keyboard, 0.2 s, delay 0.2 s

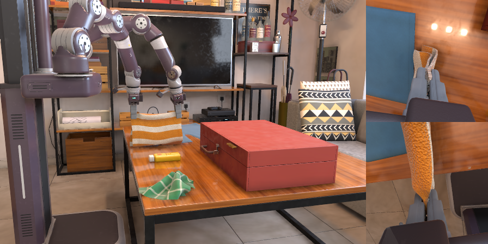R -247 253 1532, -4 99 16, 22 17 -96, 7. L -23 256 1580, 10 98 20, 24 17 -96, 7. Base. Camera 423, 0 18 98, 100 0 0

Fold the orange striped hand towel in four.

R> d4 f17 s16 i2 j1 x7 L> d4 f16 s15 i2 x3
